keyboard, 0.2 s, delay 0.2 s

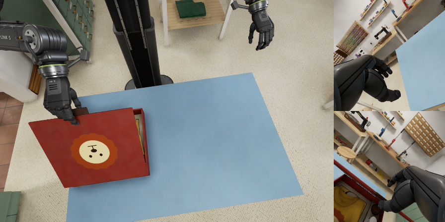R -275 438 183, 4 96 -27, 13 -28 -95, 23, tips 13 15 104, 13 64 106, 5 36 62, -8 34 56, -18 33 50. L 335 529 523, 9 97 -24, -30 26 92, 40, tips 12 -13 104, 18 -66 105, 3 -66 105, -10 -66 102, -23 -68 92. Base. Camera 1529, -4 91 40, 100 4 0

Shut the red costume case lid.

R> a2 f11 w11 k1 l1 x1 L> x1
